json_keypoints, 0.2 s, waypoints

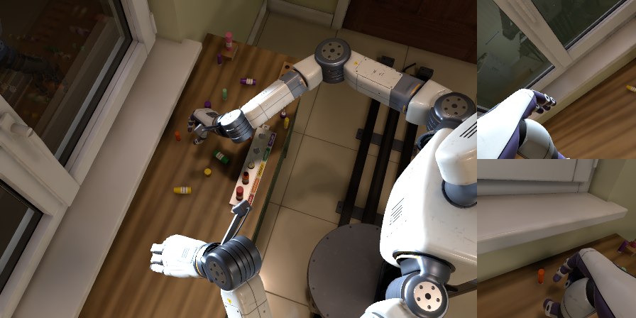R 719 -104 851, 34 30 -89, 67 -74 1, 17, tips 15 24 124, 15 70 126, 6 43 75, -10 40 66, -21 39 59. L 539 307 1172, 0 0 -100, -100 0 0, 96, tips 15 12 123, 21 -106 124, 4 -106 125, -13 -107 122, -28 -104 102. Base. Camera 380 467 2144, 13 -38 -92, -94 -33 1
{"right": {"points": [677.3, -139.6, 957.5, 706.1, -89.8, 850.5, 731.0, -117.3, 850.9], "thumb": [15.0, 24.2, 124.0], "index": [15.3, 69.5, 125.6], "middle": [6.5, 43.2, 74.5], "ring": [-9.8, 40.2, 66.2], "little": [-21.0, 39.0, 59.4]}, "left": {"points": [538.9, 306.5, 1291.6, 480.9, 306.6, 1171.6, 596.9, 306.7, 1171.6], "thumb": [15.1, 12.0, 123.1], "index": [21.1, -105.7, 124.2], "middle": [4.0, -106.2, 125.3], "ring": [-12.5, -106.9, 121.5], "little": [-28.1, -104.4, 102.2]}, "base": [0.0, 0.0, 0.000]}

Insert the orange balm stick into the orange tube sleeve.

{"right": {"points": [712.8, -146.4, 950.5, 752.4, -102.0, 844.7, 771.2, -134.3, 844.7], "thumb": [15.2, 23.5, 124.3], "index": [15.2, 69.3, 125.8], "middle": [5.9, 43.3, 74.7], "ring": [-10.5, 40.3, 65.7], "little": [-21.4, 39.1, 58.9]}, "left": {"points": [539.0, 305.6, 1291.3, 480.9, 305.6, 1171.3, 596.9, 305.7, 1171.2]}, "base": [0.0, 0.9, 0.000]}
